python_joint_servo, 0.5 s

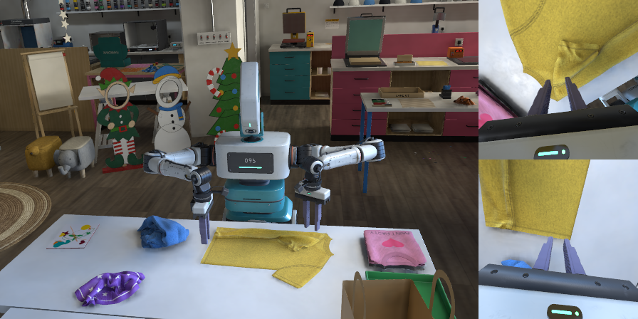R joints 104 28 -95 86 102 -93 -32, 499 -128 848, 0 -1 -100, 100 0 0, 25. L joints 126 63 -114 123 108 -90 28, 360 272 846, -1 1 -100, -47 -88 0, 34. Torso joints 195. Base. Camera 1930 280 1725, -92 -17 -35, -17 99 -4
right.servo_j([1.817, 0.492, -1.650, 1.508, 1.782, -1.628, -0.556])
right.gripper.move(0.025)
left.servo_j([2.191, 1.103, -1.982, 2.148, 1.885, -1.567, 0.495])
left.gripper.move(0.034)
torso.move(0.195)
base.move(0.000, 0.000, 0.000)

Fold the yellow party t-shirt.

right.servo_j([1.807, 0.486, -1.653, 1.492, 1.773, -1.621, -0.567])
left.servo_j([2.115, 0.931, -1.950, 1.873, 1.900, -1.550, 0.067])
left.gripper.move(0.031)
